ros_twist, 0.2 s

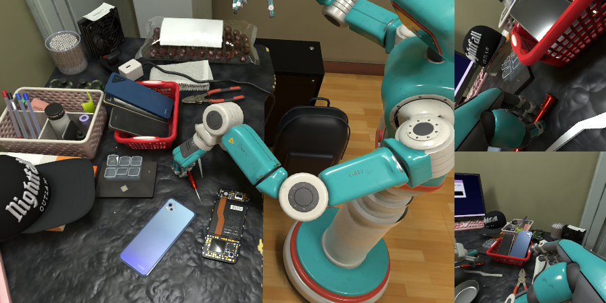R 423 -95 224, -5 79 -61, 99 10 5, 63, tips 10 -8 81, 14 69 82, 3 70 83, -8 70 80, -19 69 68. L 488 194 10, 0 0 -100, -85 -53 1, 7, tips 10 -23 82, 13 -40 84, 2 -40 83, -9 -39 81, -14 -26 40. Camera 300 585 632, 15 -59 -80, -96 -27 2

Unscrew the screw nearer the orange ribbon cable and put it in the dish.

right_twist: {linear: {x: 0.000, y: 0.000, z: 0.000}, angular: {x: 0.00, y: 0.00, z: 0.00}}
right_gripper: {position: 0.063}
right_thumb: {thumb_x: 0.000, thumb_y: 0.000, thumb_z: 0.000}
right_index: {index_x: 0.000, index_y: 0.000, index_z: 0.000}
right_middle: {middle_x: 0.000, middle_y: 0.000, middle_z: 0.000}
right_ring: {ring_x: 0.000, ring_y: 0.000, ring_z: 0.000}
right_little: {little_x: 0.000, little_y: 0.000, little_z: 0.000}
left_twist: {linear: {x: 0.001, y: -0.001, z: 0.008}, angular: {x: 0.00, y: 0.00, z: 0.00}}
left_gripper: {position: 0.000}
left_thumb: {thumb_x: 0.000, thumb_y: 0.000, thumb_z: 0.000}
left_index: {index_x: 0.000, index_y: 0.000, index_z: 0.000}
left_middle: {middle_x: 0.000, middle_y: 0.000, middle_z: 0.000}
left_ring: {ring_x: 0.000, ring_y: 0.000, ring_z: 0.000}
left_little: {little_x: 0.000, little_y: 0.000, little_z: 0.000}
